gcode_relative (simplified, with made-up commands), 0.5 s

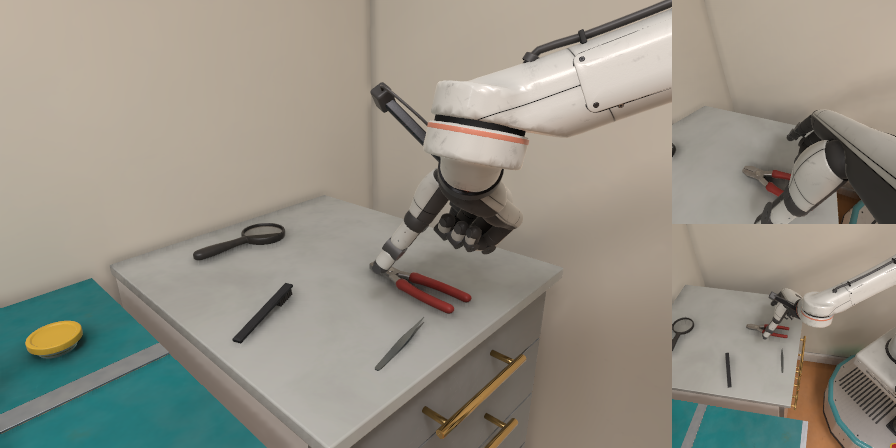R 416 474 80, 38 38 -84, 72 -70 1, 99, tips 21 -15 175, 22 148 176, 9 62 105, -14 57 94, -30 56 84. Camera -219 565 364, 93 5 -37, 3 -100 -4

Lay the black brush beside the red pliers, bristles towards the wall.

G91 G1 X-1.4 Y5.9 Z0.0 A-2.5 B-0.3 C3.1 S74.0
M100 (thumb) 0.0 18.9 0.8
M100 (index) -0.3 -16.0 1.0
